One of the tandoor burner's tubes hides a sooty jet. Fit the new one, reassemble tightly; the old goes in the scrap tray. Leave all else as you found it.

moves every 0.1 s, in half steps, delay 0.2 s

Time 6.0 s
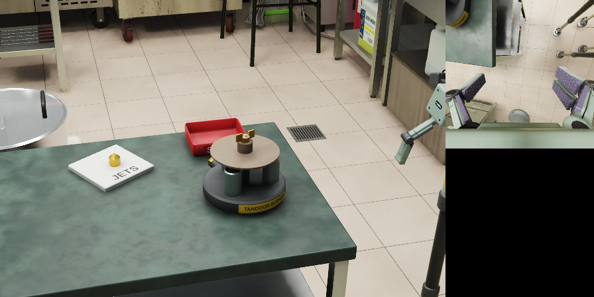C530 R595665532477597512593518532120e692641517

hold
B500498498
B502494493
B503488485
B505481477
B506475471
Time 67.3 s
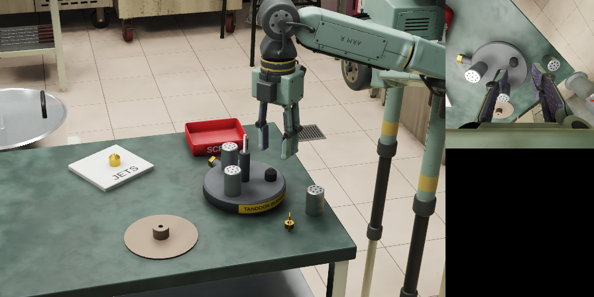C530 R528672560501600494574495433046e613640574

R498500502502518502500
R500500500500502500500
hold
hold
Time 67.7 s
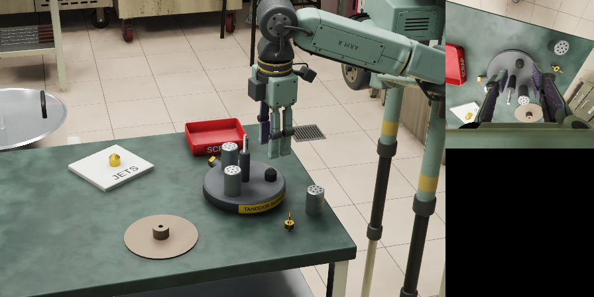C530 R527672561500600500543500410046e611641573

R500526500
R500550500
R500562500
R500558500
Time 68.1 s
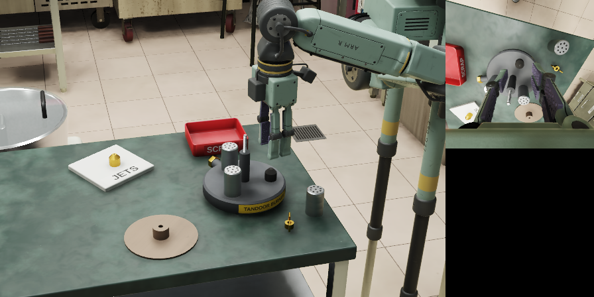C530 R527675561500600500544500410046e612644572

R500548500
R500536500
R500520500
hold
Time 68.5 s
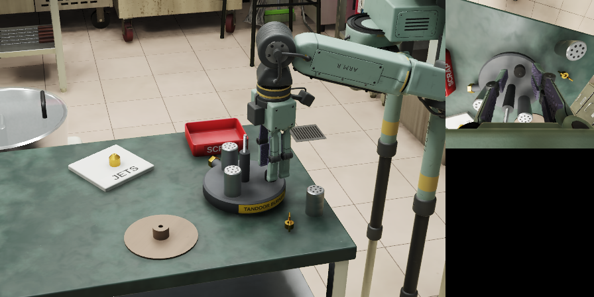C530 R527685561500600500544500410046e613648571

hold
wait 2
R500498500500500500460
R500500500500500500460
R500500500500500500460
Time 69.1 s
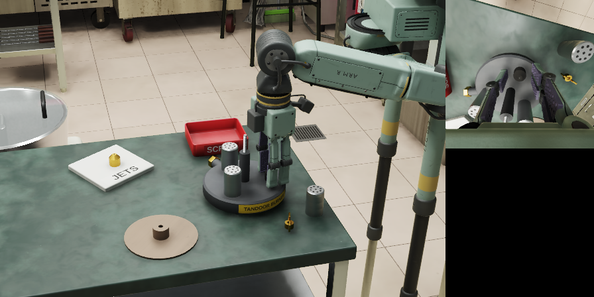C530 R527688561500600500544500410046e614650571

R500500500500500500462
hold
hold
hold
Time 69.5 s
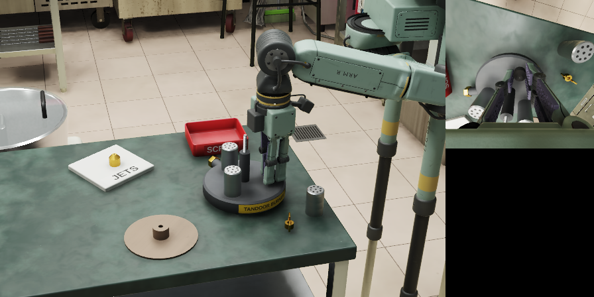C530 R527688561500600500544500410022e613650571

hold
hold
hold
hold
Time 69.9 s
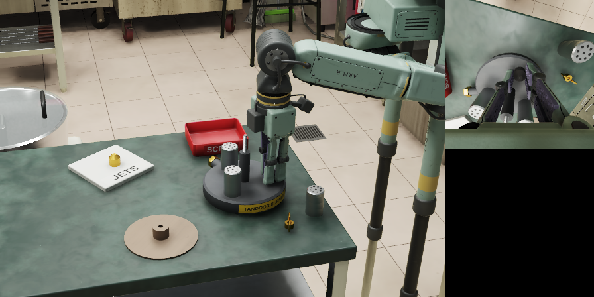C530 R527688561500600500544500410021e613650571

hold
R502500498500480500500
R502500498500458500500
R500500498500428500500
R500500498500402500500e506464513
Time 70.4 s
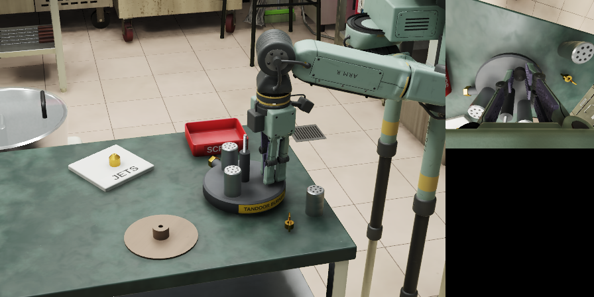C530 R527688561500600501548500412021e614650571

R500500500500390500500
R500500500500390500500
R500500500500392500500
R500500500500390500500
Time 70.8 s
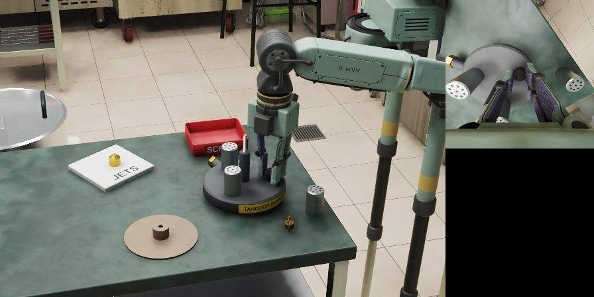C530 R527688561500600500590501456021e615644573

R500500500500390500500e499488504
R498500500500390500500
R498500500500392500500e497504496
R498500500500394500500e498502498
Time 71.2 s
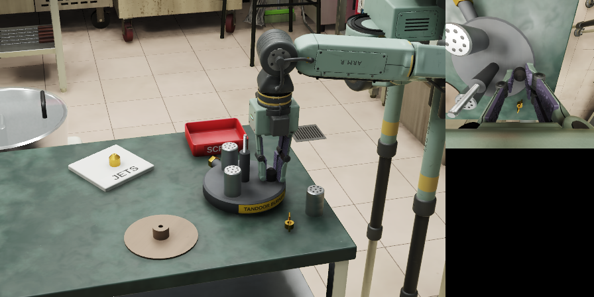C530 R527688561500600500594500533021e616638576

R498500500500390500500e497512494
R498500500500390500500
R498500498500390500500e498502498
R496500499500390502500e498502498
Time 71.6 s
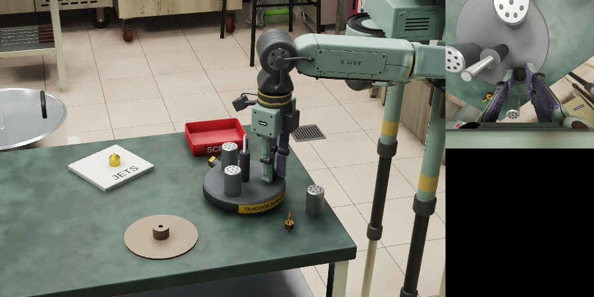C530 R527688561500600499544500590021e616638576

R496500499500392502500e500500500
R496500499500392502500e502502500
R496500499500392502500e500502500
R496500499500392502500e499508496
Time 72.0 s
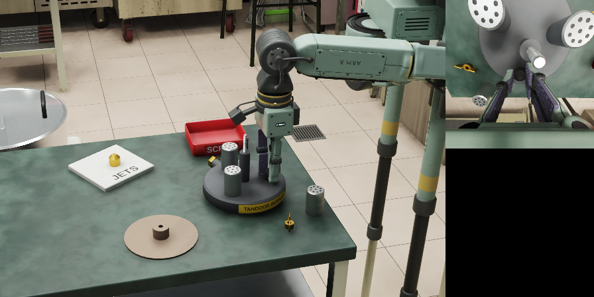C530 R527688562501600500467500594021e615638576

R496500499500392502500e500498500
R496500497498390500500e498502498
R497500496498390500500e498498500
R497500496498392502500e500504498
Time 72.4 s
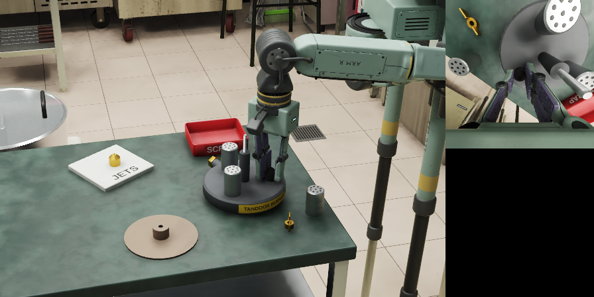C530 R527687562501600500410500544021e615638575

R497500496498394500500e500500500
R497500496500390500500e498506498
R497500496498390500500e500504498
R497500496498392500500e500496502
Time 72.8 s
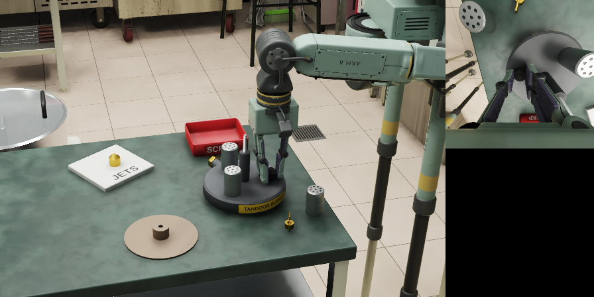C530 R527687562501600500405501468021e615638575

R499500496498390500500e500504498
R499498496500398500500
R499500496500436500500
R500500498498476500500
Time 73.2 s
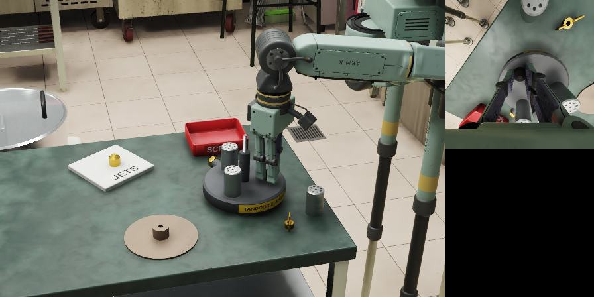C530 R527687562500600500456500410021e615639575

hold
hold
R499500496498500500510
R499500496500500500508
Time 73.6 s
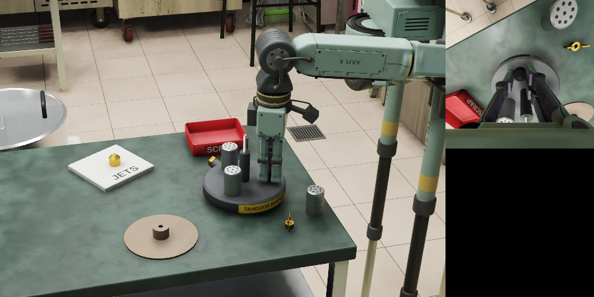C530 R527687562500600501484501401021e615637576

R500500498
hold
hold
hold
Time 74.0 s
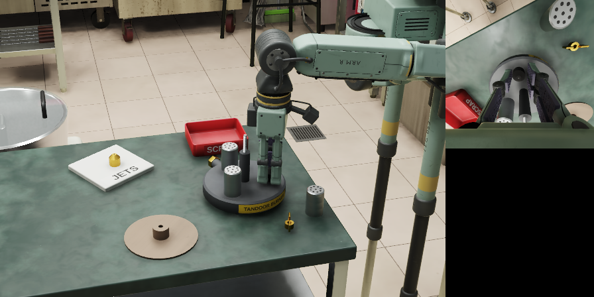C530 R527687561500600501484501401029e615637576

R500500500498546500500
R500500500498592500500
R500500500500612500500
R500500500500614500500e494542483
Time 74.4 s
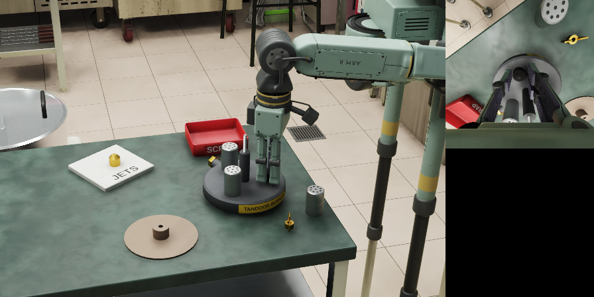C530 R527687561500600500463500407029e615638575

R500500500500612500500
R500500500500612500500e500506498
R500500500500614500500
R500500500500612500500e498498500
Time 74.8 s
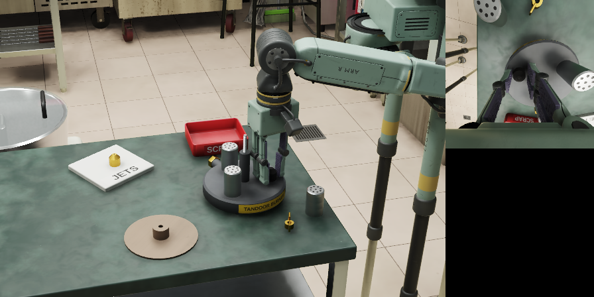C530 R527687561500600500404500474029e614646572

R500500498500614500500e500500500
R500500500498614500500e500500500
R500500500498614500500e502496502
R500500500500614500500
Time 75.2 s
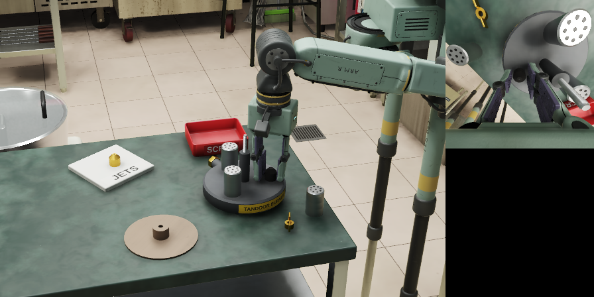C530 R527687561500600500410500543029e614646572

R500498500500612500500e500494502
R500500500500614500500e500496502
R500500500500614500500e500502500
R500502500500614500500e500500500
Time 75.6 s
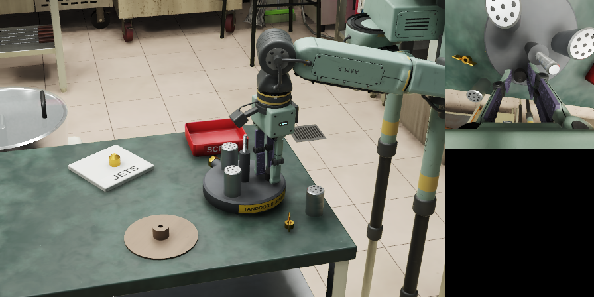C530 R527687561500600500470500595029e614646572

R500500500500612500500
R500498500500614500500e502494502
R500500500500614500500e498498500
R500500500500616500500e500494502
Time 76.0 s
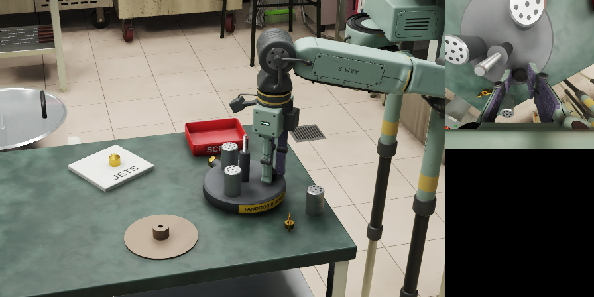C530 R527687561500600500549500587029e614646572

R500502500500616500500e500500500
R500500500500614500500
R500500500500614500500e500500500
R500500500500614500500e498498500
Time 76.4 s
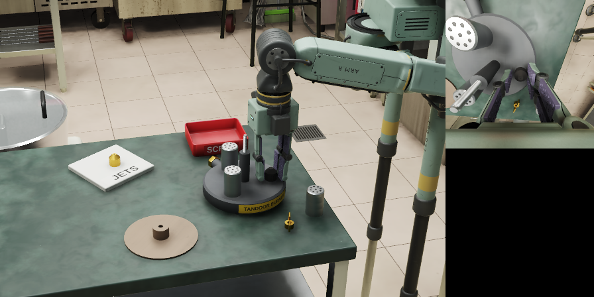C530 R527687561500600500597500523029e614646572

R500500500500614500500e498492502
R500500500500612500500e502498502
R500500500500612500500
R500500500500604500500
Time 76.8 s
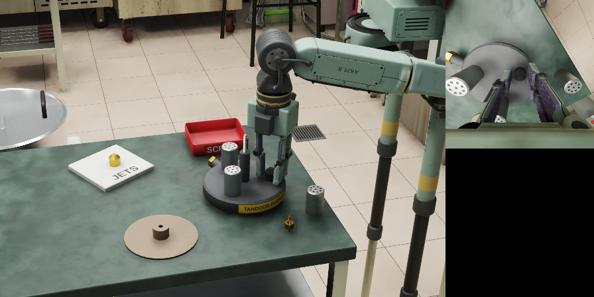C530 R527687561500600500582500443029e614646572

R500500500500570500500
hold
R500500500500504500500
R500500500500500500500
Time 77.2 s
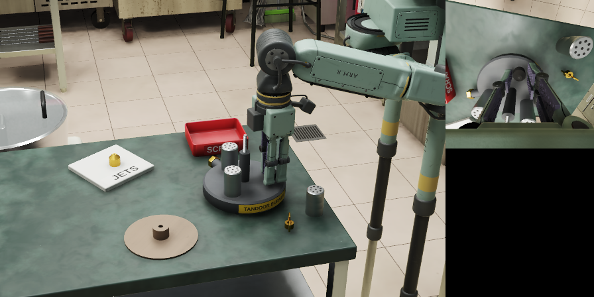C530 R527687561500600500536500407029e613650571

hold
hold
hold
R500500500500500500471
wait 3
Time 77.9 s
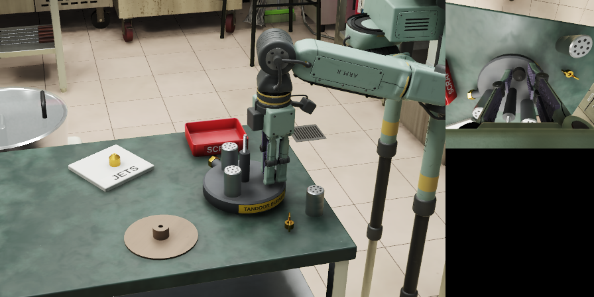C530 R527687561500600500536500407028e613650571

hold
hold
hold
hold
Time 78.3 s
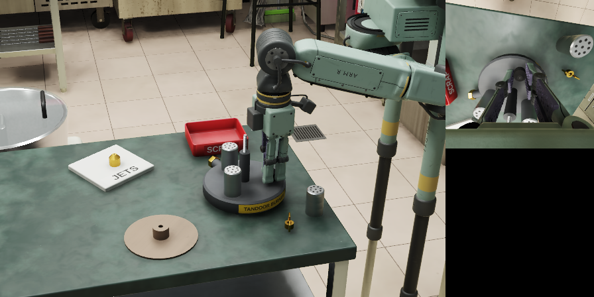C530 R527687562500600500535500406022e613650571

hold
hold
R500502498500454500500e507480507
R500502498500408500500
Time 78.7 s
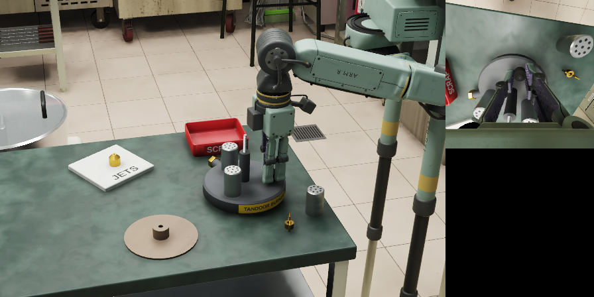C530 R527687562500600500535500406021e613650571

R500502498500388500500
R500502498500386500500
R500502498500382500500
R500502500500384500500
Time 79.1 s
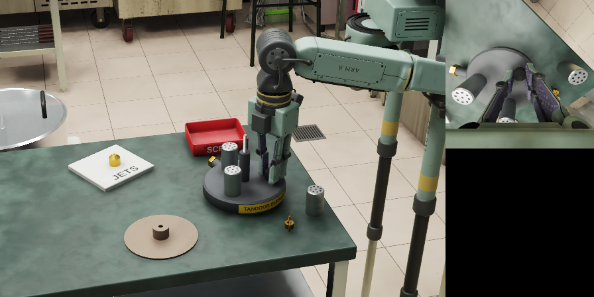C530 R527687561500600500588500453021e615643573

R500502500500386500500e499484506
R500502500500384500500
R498502500500384500500e500500500
R498502500500386500500e498500500
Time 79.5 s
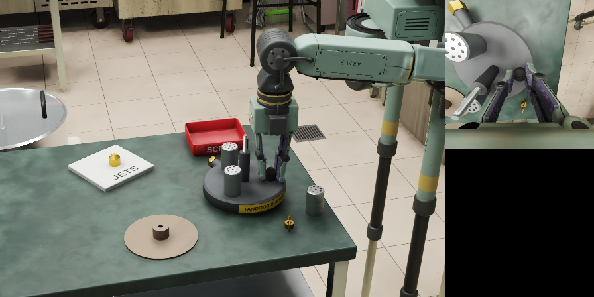C530 R527687561500600500594500534021e616638576

R498502500500386500500e497506496
R498502500500384500500e500502498
R498502500500386500500e499508496
R498502498500386502500e500502500
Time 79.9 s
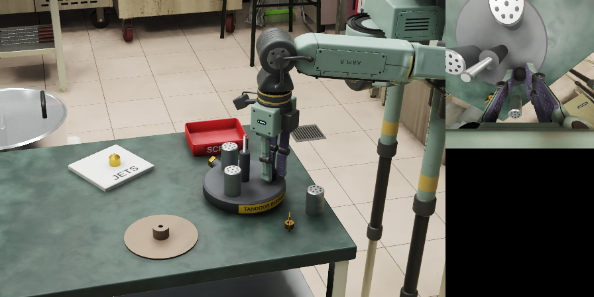C530 R527687561500600500548500588021e616638576

R496502499500386502500e501492504
R496502499500386500500e498502498
R496502499500388500500e500502498
R496504499500386502500e500506498
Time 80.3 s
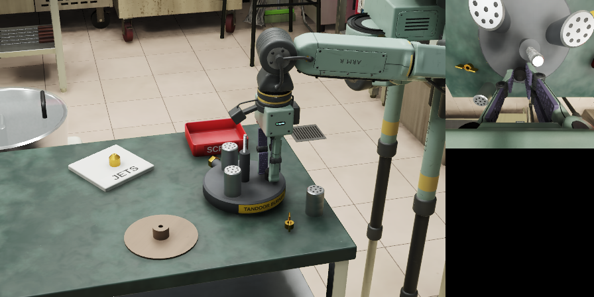C530 R527687562500600500467500595021e616638576

R496504499498384502500e501494504
R496504497498388500500e500504498
R497504496500386500500e500498500
R497504496500384500500e499508496
